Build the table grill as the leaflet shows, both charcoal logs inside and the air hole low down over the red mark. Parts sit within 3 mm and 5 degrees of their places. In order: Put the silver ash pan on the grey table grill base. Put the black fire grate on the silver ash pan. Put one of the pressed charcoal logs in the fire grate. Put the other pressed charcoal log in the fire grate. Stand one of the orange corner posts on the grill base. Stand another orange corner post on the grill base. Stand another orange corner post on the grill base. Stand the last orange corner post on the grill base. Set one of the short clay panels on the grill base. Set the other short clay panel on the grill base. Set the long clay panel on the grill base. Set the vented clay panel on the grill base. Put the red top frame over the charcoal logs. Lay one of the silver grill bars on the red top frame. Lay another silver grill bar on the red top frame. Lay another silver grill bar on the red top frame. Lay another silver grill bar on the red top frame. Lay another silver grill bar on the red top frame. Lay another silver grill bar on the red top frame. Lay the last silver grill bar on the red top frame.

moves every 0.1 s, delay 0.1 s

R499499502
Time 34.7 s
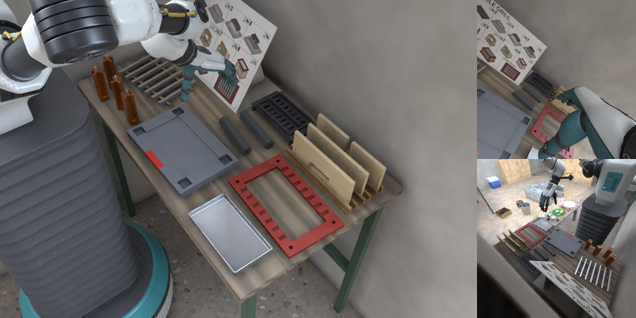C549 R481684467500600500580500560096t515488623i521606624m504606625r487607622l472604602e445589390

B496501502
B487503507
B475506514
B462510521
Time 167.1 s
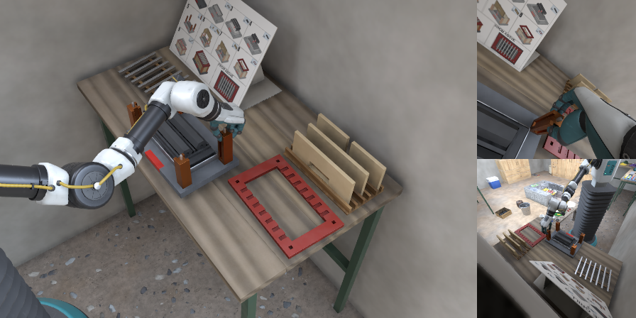C549 R493734476500600499582501558019t515528624i524562625m506562625r490543556l478542551e421692401

R498506499
R498507499499500501500
R498507499
Rt502516496m500494498
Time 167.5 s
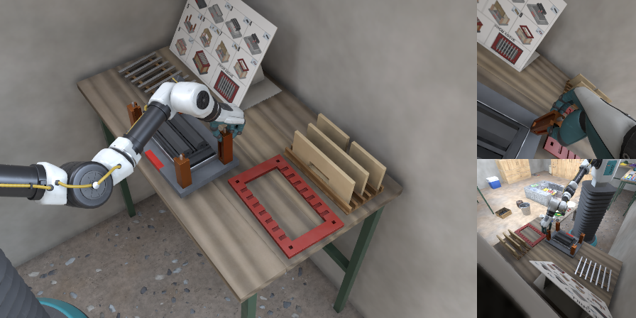C549 R493734476500600499581500558019t515528624i524561625m506562625r490543556l478542551e421692401

R498507499
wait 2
R498500499
R498494499
R498492499
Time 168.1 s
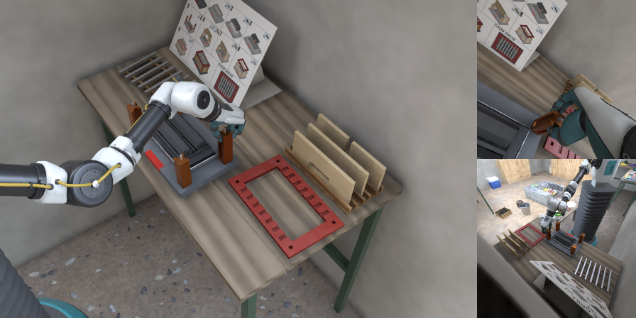C549 R493734476499600499581501558019t515528624i524561625m506562625r490543556l478542551e421692402

R498490499500499499500
R498490499
R499491499
R499493499501499500500
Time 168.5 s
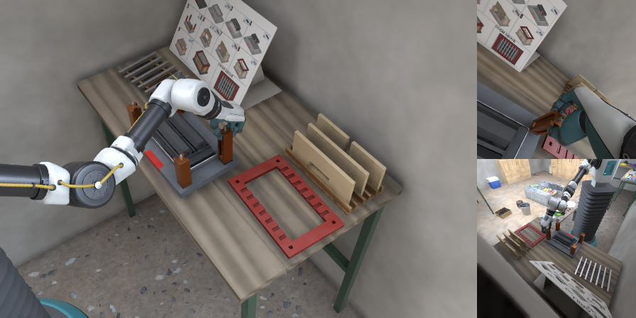C549 R493732476500600498581501559019t515528624i524561625m506562625r490543556l478542551e421692401

hold
R499497499500500500500
hold
hold
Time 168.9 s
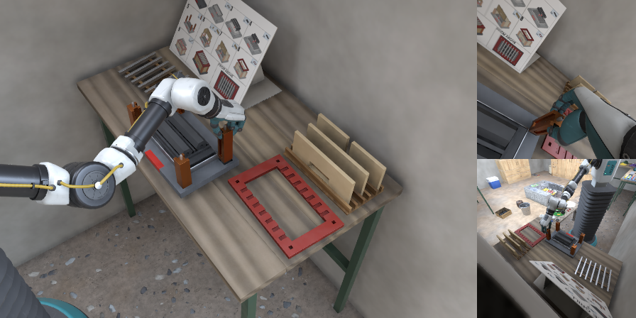C549 R493731477499600499581501559019t515528624i524561625m506562625r490543556l478542551e422691400

hold
hold
R498497498501500499500
hold
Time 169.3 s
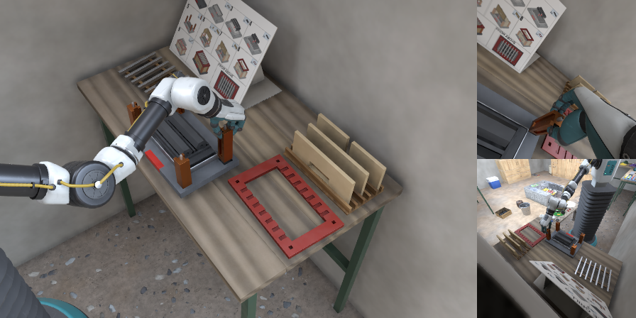C549 R493731477499600499581501559019t515528624i524561625m506562625r490543556l478542551e421691401

R498500499
R498502499500499499500
R498503499
R498502499
